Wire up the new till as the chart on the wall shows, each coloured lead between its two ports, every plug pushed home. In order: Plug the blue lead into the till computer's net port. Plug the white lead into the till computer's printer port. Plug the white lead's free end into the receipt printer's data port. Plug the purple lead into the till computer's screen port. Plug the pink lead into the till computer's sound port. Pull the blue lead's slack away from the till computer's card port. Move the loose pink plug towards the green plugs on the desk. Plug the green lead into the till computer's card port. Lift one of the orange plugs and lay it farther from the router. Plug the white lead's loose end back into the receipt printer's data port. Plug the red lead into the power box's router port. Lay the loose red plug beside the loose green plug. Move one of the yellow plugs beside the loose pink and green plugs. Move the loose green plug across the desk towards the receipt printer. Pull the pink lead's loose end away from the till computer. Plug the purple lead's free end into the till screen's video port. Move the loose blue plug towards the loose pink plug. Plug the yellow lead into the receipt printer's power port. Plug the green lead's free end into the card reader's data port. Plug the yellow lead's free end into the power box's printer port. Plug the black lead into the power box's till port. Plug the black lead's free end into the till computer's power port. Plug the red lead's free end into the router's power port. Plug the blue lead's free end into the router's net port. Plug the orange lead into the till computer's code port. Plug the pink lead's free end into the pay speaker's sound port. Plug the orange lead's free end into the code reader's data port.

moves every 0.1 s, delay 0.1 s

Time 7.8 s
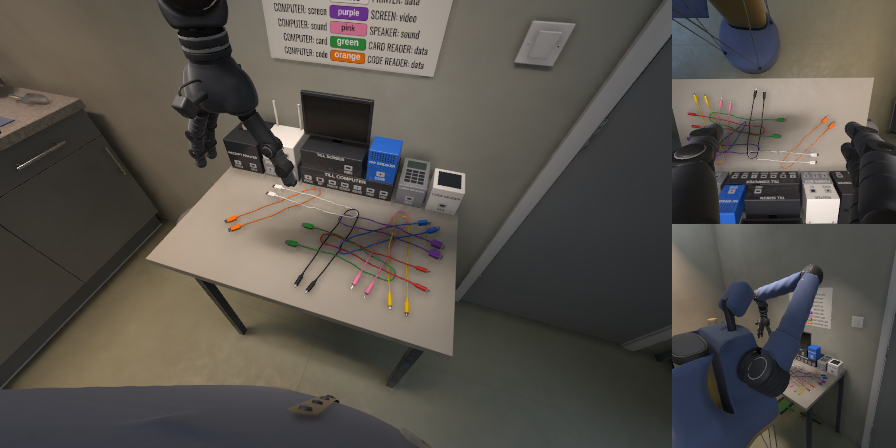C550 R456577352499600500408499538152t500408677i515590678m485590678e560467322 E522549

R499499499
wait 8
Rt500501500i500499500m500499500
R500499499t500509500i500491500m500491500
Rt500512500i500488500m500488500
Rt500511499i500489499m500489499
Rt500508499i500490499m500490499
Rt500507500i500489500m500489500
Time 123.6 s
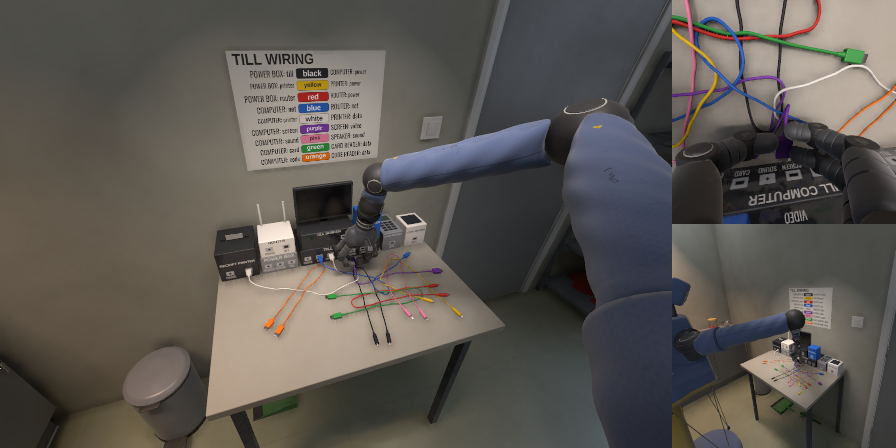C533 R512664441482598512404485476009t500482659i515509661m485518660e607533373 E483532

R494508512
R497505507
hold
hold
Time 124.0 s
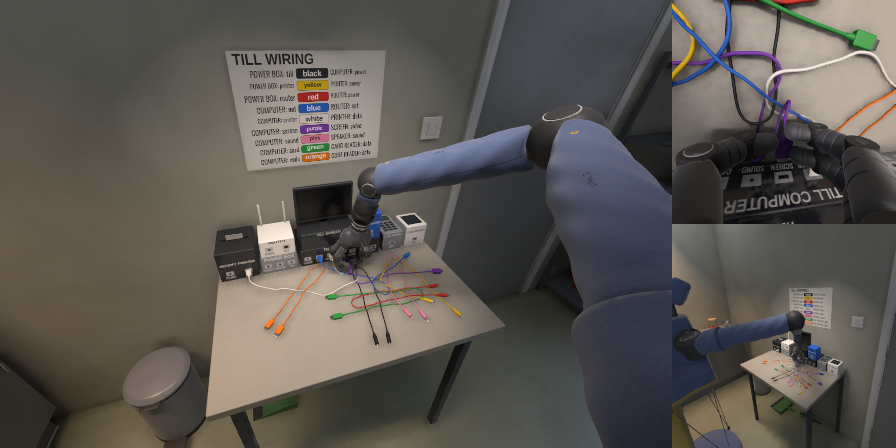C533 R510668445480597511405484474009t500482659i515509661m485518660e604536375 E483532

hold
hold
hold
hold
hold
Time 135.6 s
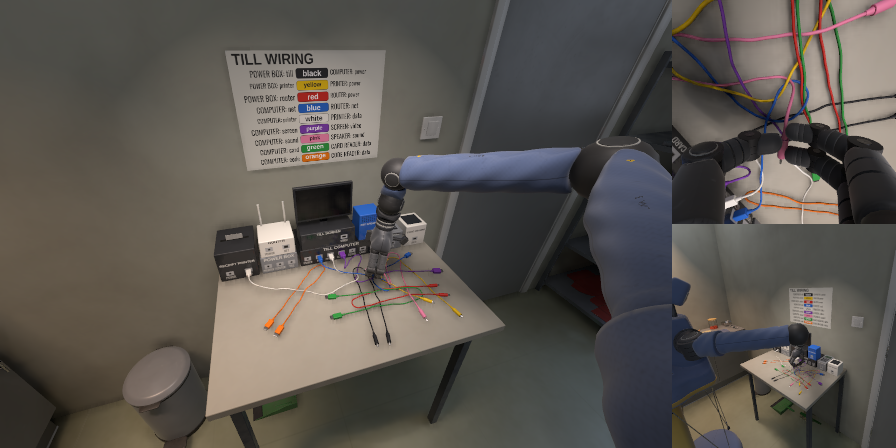C533 R529661428483598495470490405003t500486659i515511660m485512660e624548366 E483532

R487498518499545501500
R487499518500544501500
R487500519500543501500
R488503519500537501500
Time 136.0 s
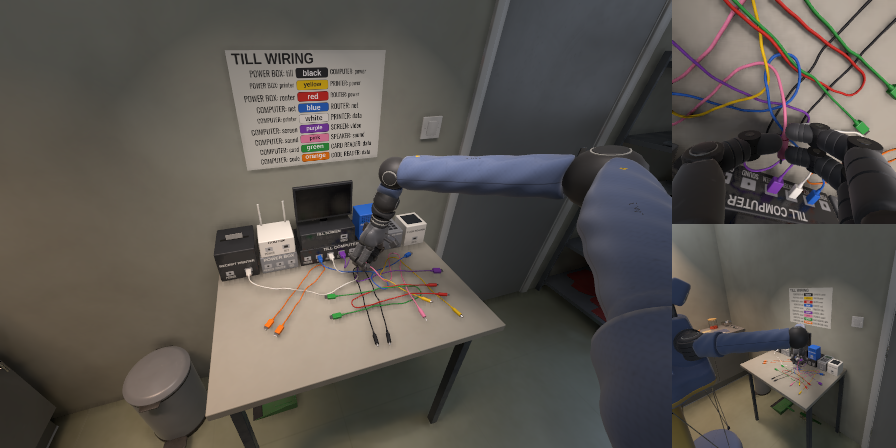C533 R524661437481598505419488443002t500486659i515511659m485512660e623553367 E483532

R488506520500528501500e488509508
R490509520501517501500e486507508
R491510519501508500500
R495510514501503500500
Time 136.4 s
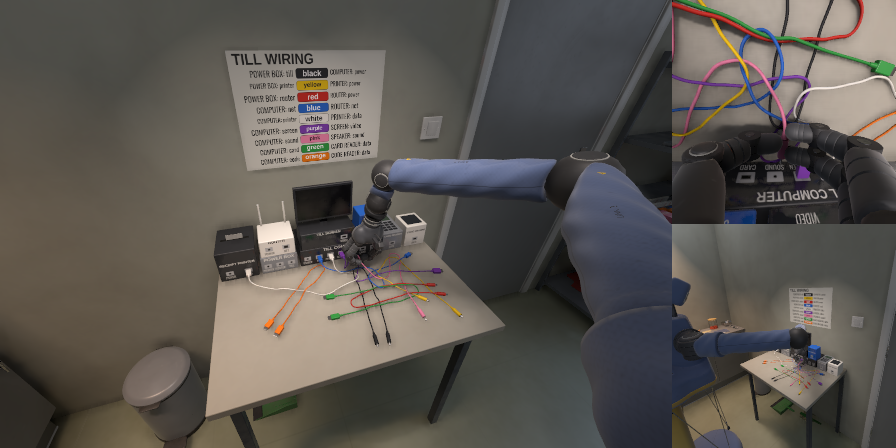C533 R520665446483598510406487468002t500486659i515511659m485512660e617555371 E483532

R496506509
R498503503
R499500500
hold
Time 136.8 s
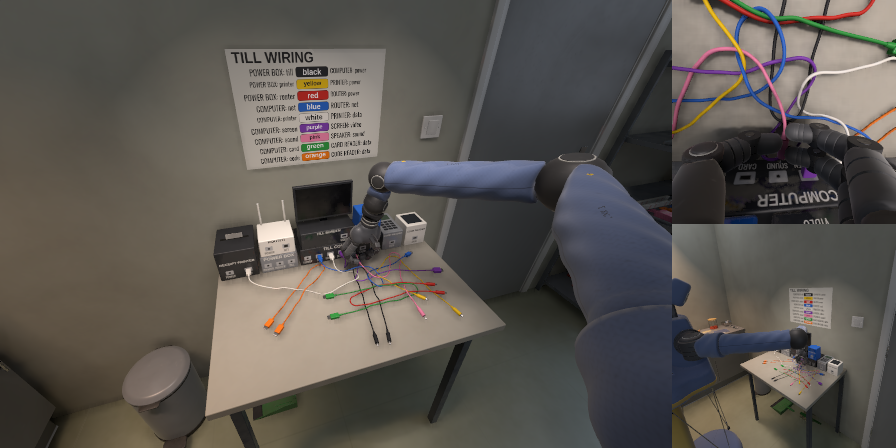C533 R519667448482598511406486468002t500486659i515511659m485512660e615556372 E483532

hold
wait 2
R499498502
R498498505500499500500
R497498509
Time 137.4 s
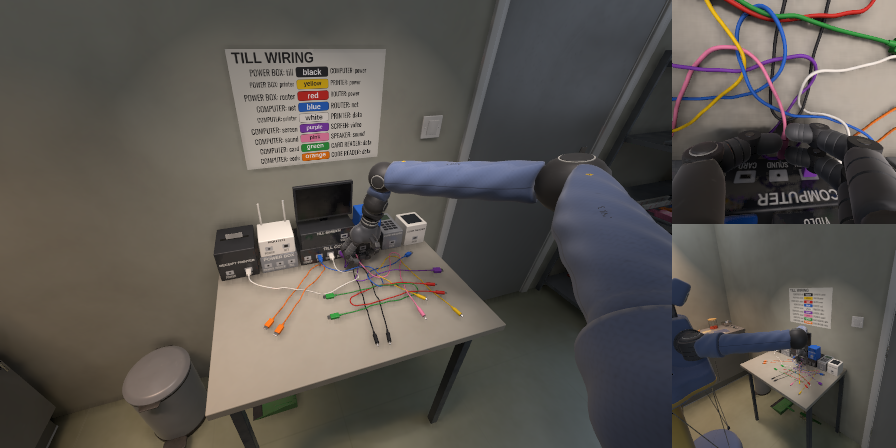C533 R519667450482598511406486468002t500486659i515511659m485512660e614556372 E483532

R497498511500499499500
R496498511
R496498509
R497498507
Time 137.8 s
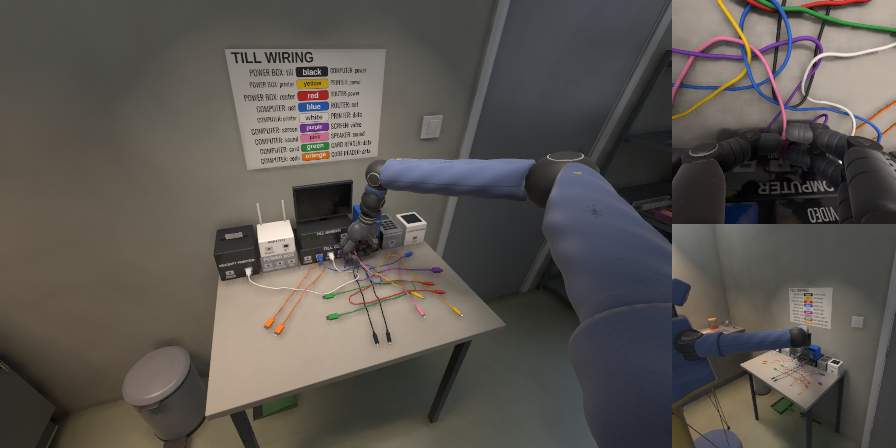C533 R518667454483598510407487467002t500486659i515511659m485512660e610556374 E483532

R497498507
R497498508
R496497508
R497497507
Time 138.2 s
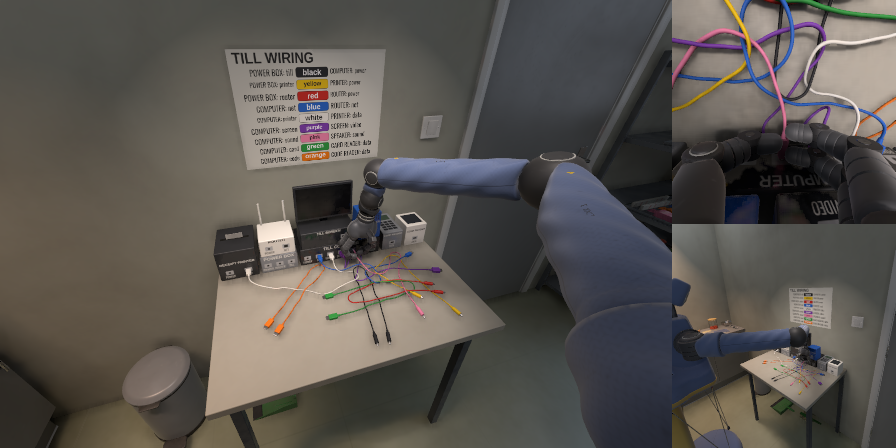C533 R517667457483598510407487467002t500487659i515510659m485512660e608557376 E483532

R497497507
hold
hold
hold
